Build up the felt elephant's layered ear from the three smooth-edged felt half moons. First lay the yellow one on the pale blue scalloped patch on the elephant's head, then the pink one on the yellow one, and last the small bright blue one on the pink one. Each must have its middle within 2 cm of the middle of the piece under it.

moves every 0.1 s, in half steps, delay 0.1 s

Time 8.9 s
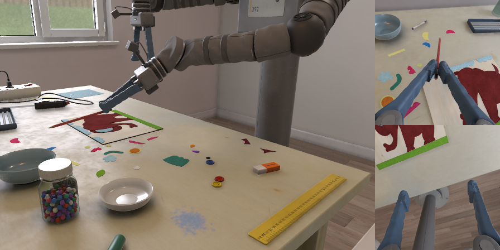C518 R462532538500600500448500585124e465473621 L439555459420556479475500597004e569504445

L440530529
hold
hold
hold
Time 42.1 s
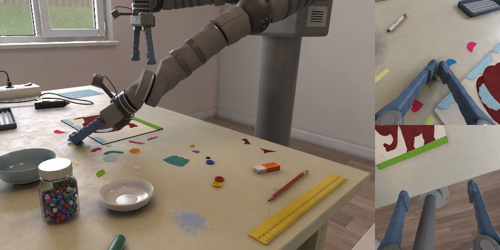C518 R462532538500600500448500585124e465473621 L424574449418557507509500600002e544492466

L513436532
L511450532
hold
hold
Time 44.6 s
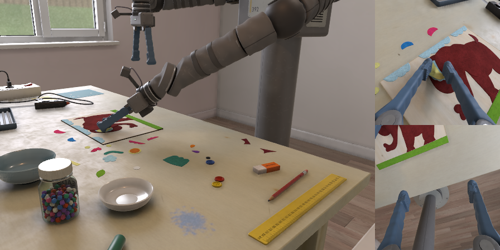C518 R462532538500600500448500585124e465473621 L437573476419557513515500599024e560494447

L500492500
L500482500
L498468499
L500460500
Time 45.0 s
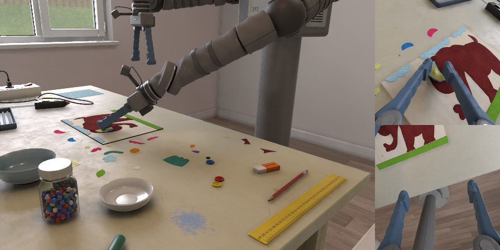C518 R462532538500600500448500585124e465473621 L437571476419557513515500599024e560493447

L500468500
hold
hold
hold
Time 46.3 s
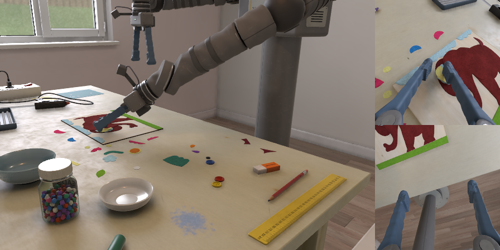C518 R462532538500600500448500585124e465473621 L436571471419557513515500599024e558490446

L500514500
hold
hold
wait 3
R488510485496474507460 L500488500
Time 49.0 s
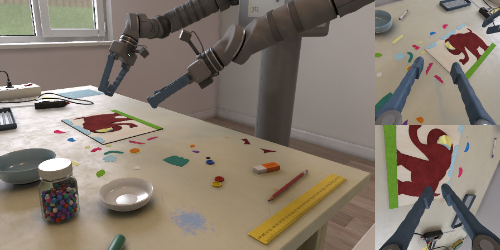C518 R432555505461582459469447421018e473501614 L479547455419557513515500599060e601473420

R460530454521432558500
R459530456522434560500
R459530456523436561500
R459530456525438562500
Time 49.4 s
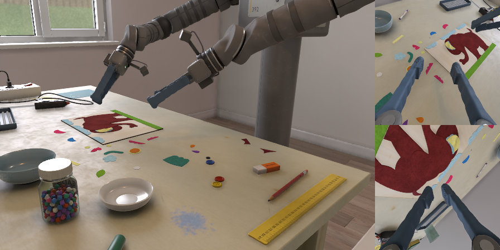C518 R425560498453574452518454413018e474502611 L479547455419557513515500599060e601473420

R459530456526440565500
R459530456527442566500
R462528458528448565500
R474520470521462546500
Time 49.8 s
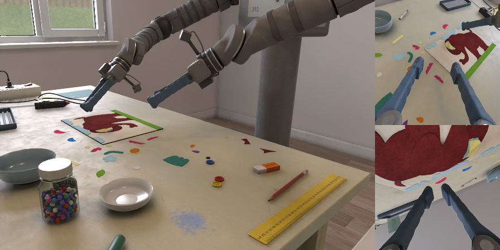C518 R419564491447564444558480421018e474502606 L479547455419557513515500599060e601473420

R485510482512478526500
R494504494
hold
hold
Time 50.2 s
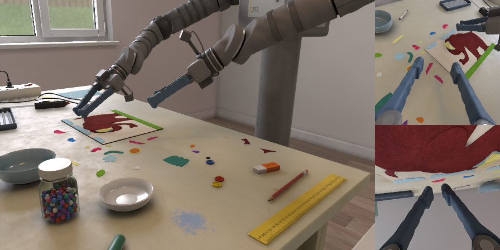C518 R415567487444558441573500431018e474502602 L479547455419557513515500599060e601473420

hold
R485502486500502500500
R471504470500504500500
R457506455
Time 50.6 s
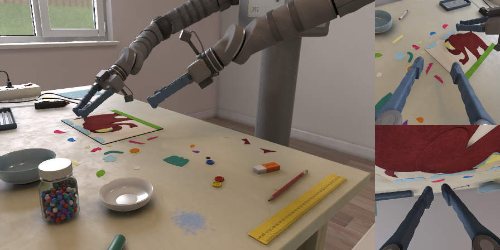C518 R415567487444558441573500431018e474502601 L479547455419557513515500599060e601473420

R451510446500504500500
R449514445500504500500
R453518447500504500500
R462526458500504500500
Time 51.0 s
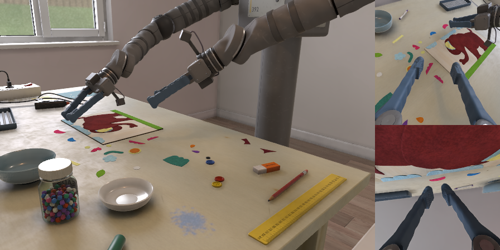C518 R408569479443558442571500430018e476501588 L479547455419557513515500599060e601473420

R471530468
R482530480
R490526489
hold
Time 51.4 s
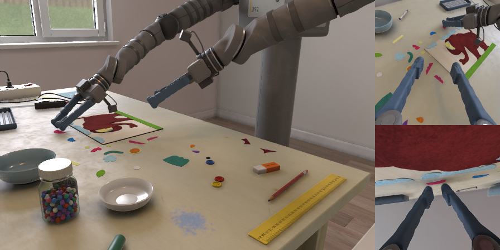C518 R403573473442558442570500429018e482501574 L479547455419557513515500599060e601472420

hold
hold
hold
hold
R501510503500500500491
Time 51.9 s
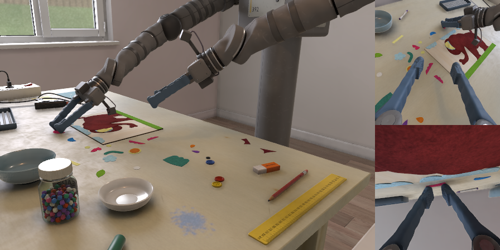C518 R402574472442557442570500429018e484501571 L479547455419557513515500599060e601473420

R501512503500500500491
R501512503500500500491
R502512501500500500492
R503512502501500498497
hold
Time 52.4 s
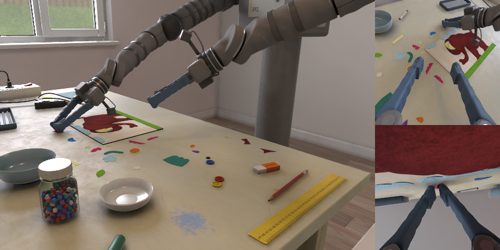C518 R402574472441557442570500429008e484501571 L479547455419557513515500599060e601473420

hold
R503508502
R506490501
R511468502
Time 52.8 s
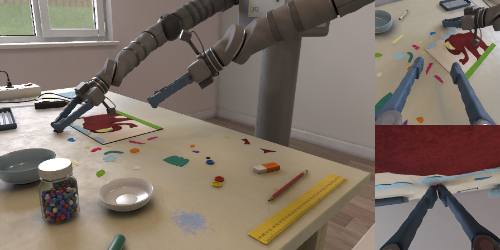C518 R402574472442557442570500429002e484501571 L479547455419557513515500599060e601473420

R523448500
R532438501
R529454502
hold
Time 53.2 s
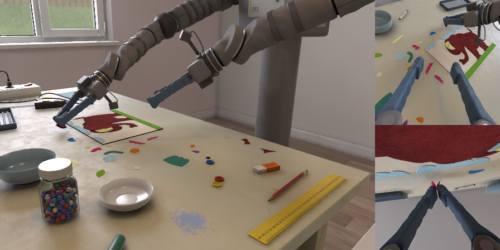C518 R405569472442558443570500429002e479499578 L479547455419557513515500599060e601473420

hold
hold
hold
hold
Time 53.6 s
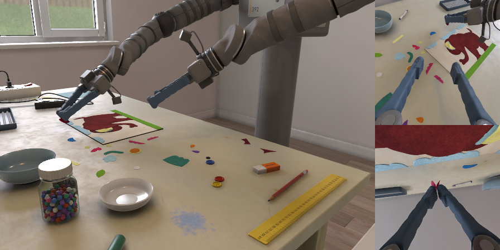C518 R407565473442558443570500429002e478499581 L479547455419557513515500599060e601473420

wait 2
R527498498500476500500
R553498495500454500500
R565498498500444500500
R565498498500444500500
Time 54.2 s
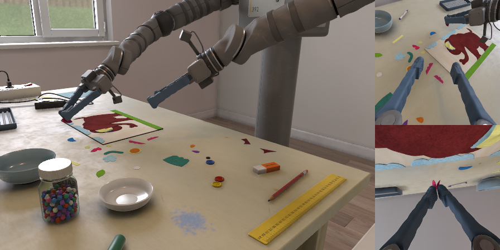C518 R410565472448558437577500436002e476497584 L479547455419557513515500599060e601473420

R560498497500448500500
R557498500500450500500
R549498504500454500500
R545496507500454500500
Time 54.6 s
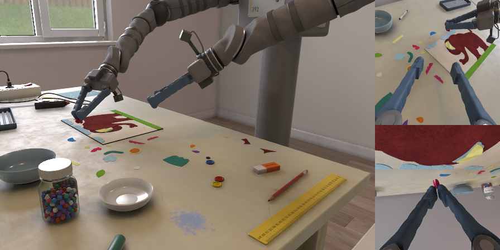C518 R421565471468557424592500461002e471486586 L479547455419557513515500599060e601473420

R549494509500452500500e505436454
R562498506501442498500e509470463
R575506504501434498500e513504468
R571524504503436499500e522542464
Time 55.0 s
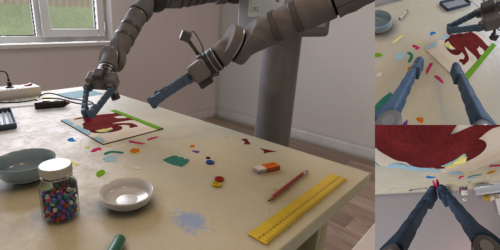C518 R428564471489556418599501487002e471474579 L479547455419557513515500599060e601473420

R558540505503444499500e533572462
R536548506503462499500e534580467
R520544505501480498522e531570477
R510530504e519544488
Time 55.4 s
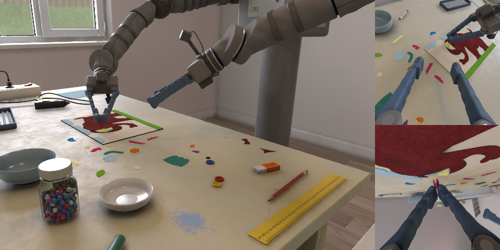C518 R438569472514557419598501518002e475483573 L479547455419557513515500599060e601473420

Re509524496
hold
hold
hold
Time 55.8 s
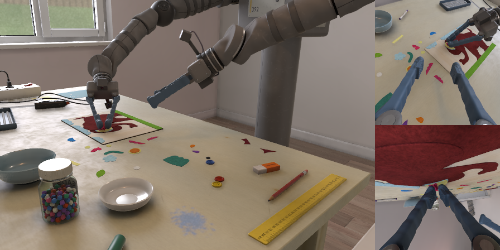C518 R439572472518557420598500522015e478488572 L479547455419557513515500599060e601473420

R498498499
R500490500
R500480500
R500468500e481466519
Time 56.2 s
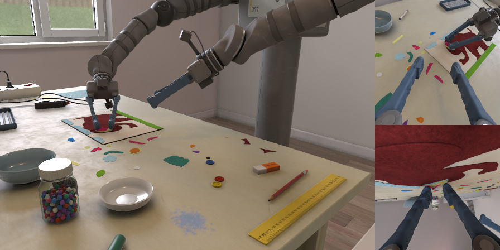C518 R439572472518557420598500522024e477488572 L479547455419557513515500599060e601473420

R500462500e478464524
R500468500e483474520
R500480500e491484511
Re497494505
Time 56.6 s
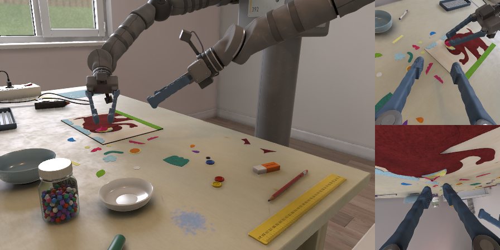C518 R439567472517557420598500521024e474483575 L479547455419557513515500599060e601473420

hold
hold
hold
R484502492
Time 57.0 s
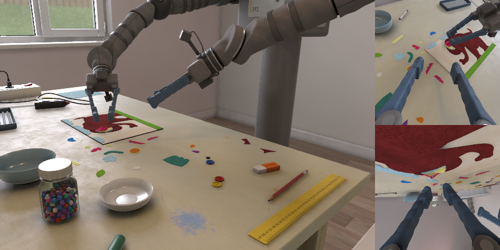C518 R439566472517557420598500521024e474482576 L479547455419557513515500599060e601473420

R466504486
R461508483
R471510489e570592440
R489510495e562578453
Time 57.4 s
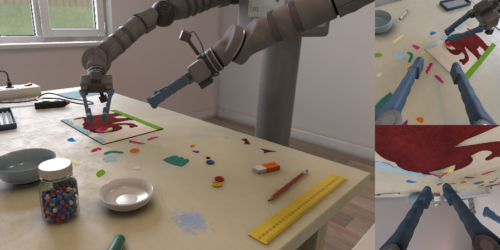C518 R434567471518557420598500522024e479488570 L479547455419557513515500599060e601473420

R497506498e540548473
hold
hold
hold
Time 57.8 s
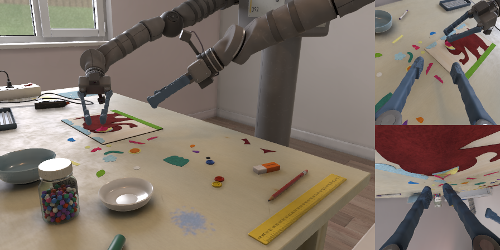C518 R433568470518557420598500522024e486498565 L479547455419557513515500599060e601473420

hold
hold
R493506500500508500500e465462526
R494504501500514500500e435426556
R496500502500520500500e426416570
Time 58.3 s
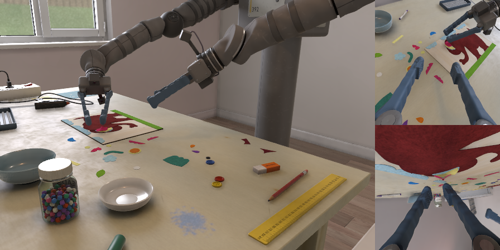C518 R433568470517557420598500521024e486498565 L479547455419557513515500599060e601473420

R503494502500520500500e440432566
R503492499500526500500
R499496502500534500500
R499502502500534500500
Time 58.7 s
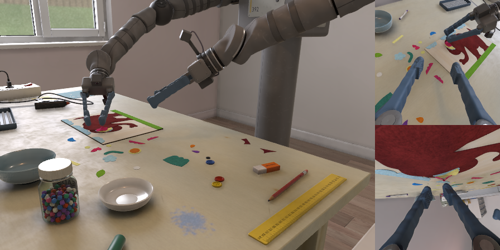C518 R433569470508557418600500509024e475486576 L479547455419557513515500599060e601473420

R501512503
R499518502502512501500
R499524502
R499522502
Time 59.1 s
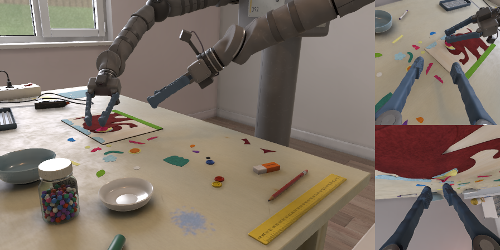C518 R433570471496557418600500495024e472484581 L479547455419557513515500599060e601473420

R500520500
R502514501
R500508500
hold
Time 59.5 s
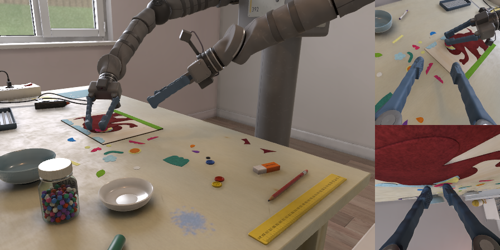C518 R432573471495557418600500494024e473486581 L479547455419557513515500599060e601473420

R500506500500500500500
hold
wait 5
R500478500
R500452500500504500494
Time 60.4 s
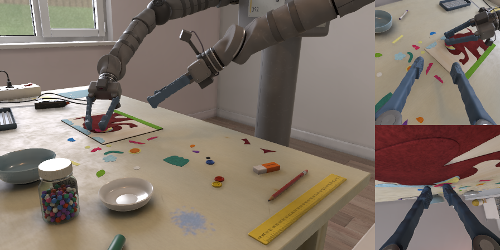C518 R432573471495557418600500494024e473487581 L479547455419557513515500599060e601473420

R498444496500528500500
R496456495500554500500
R496478491500574500500
R495494492500582500500
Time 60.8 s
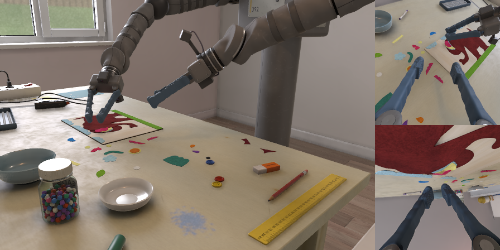C518 R432566470485557419598500482018e470481585 L479547455419557513515500599060e601473420

R494506494500586500500
R492512497502584501500
R496510500502564501500
hold
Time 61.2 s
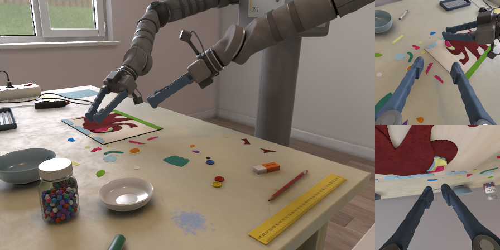C518 R431566469452558434581499441018e473490585 L479547455419557513515500599060e601473420

hold
hold
hold
hold
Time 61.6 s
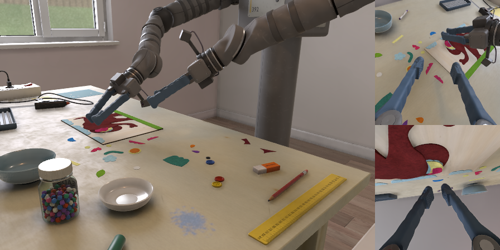C518 R431567469442558443570500429018e476494582 L479547455419557513515500599060e601473420

R482504484499508502500
R464508466500516500500
R448512447500524500500
R440516442500526500500
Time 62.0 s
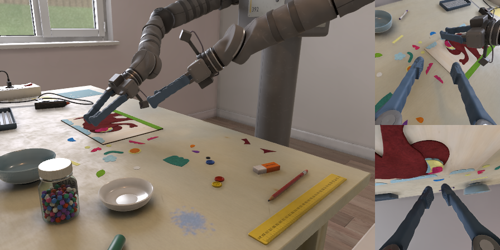C518 R429567467440558445568500426018e477495578 L479547455419557513515500599060e601473420

R444526446500522500500
R455534456500516500500
R471536470
R484532483
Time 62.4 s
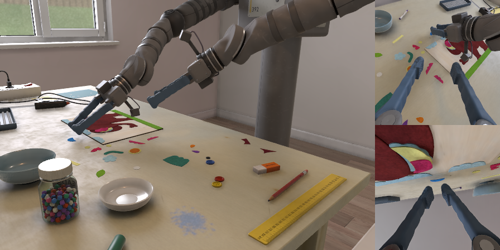C518 R420571458434558453558500419018e490498560 L479547455419557513515500599060e601472420

R494522494
hold
hold
hold
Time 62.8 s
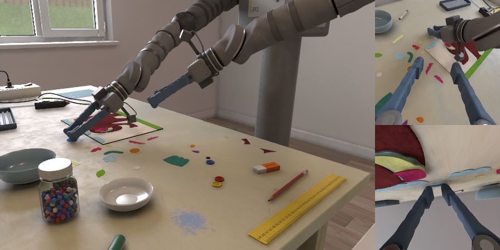C518 R418574456433558454557500418018e499500551 L479547455419557513515500599060e601472420

hold
R501510503500500500500
hold
hold
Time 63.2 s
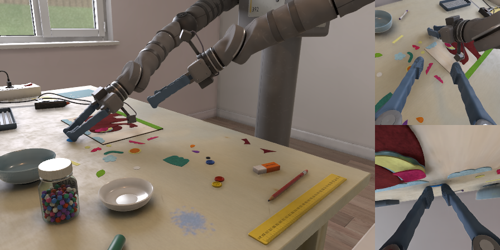C518 R418574456432557454557500418018e499500551 L479547455419557513515500599060e601473420

R501510503500500500491
R501512503500500500491
R501512503500500500491
hold
R502512504501500498493
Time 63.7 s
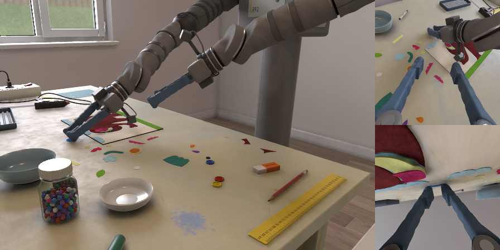C518 R418574456432557453556500417014e500501551 L479547455419557513515500599060e601473420

R503510502501500498497
hold
R502506504501500498505
R504488505
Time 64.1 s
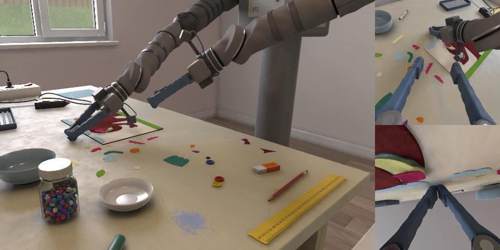C518 R418574456432557454556500417001e500501550 L479547455419557513515500599060e601473420

R507466507
R517448515
R524440522
R522454521
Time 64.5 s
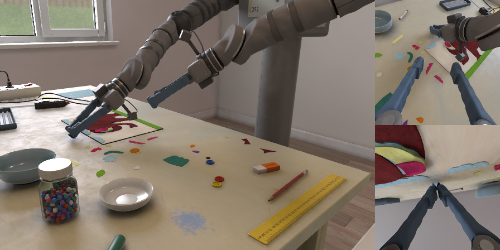C518 R419571457433558454556500417002e493498556 L479547455419557513515500599060e601473420

hold
hold
hold
hold
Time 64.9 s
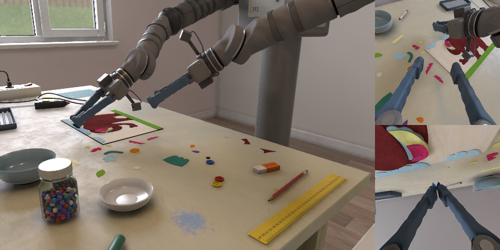C518 R422565459433558454556500417002e485496564 L479547455419557513515500599060e601473420

hold
R513498510500472500500
R525496520499446502500
R537496532500424500500
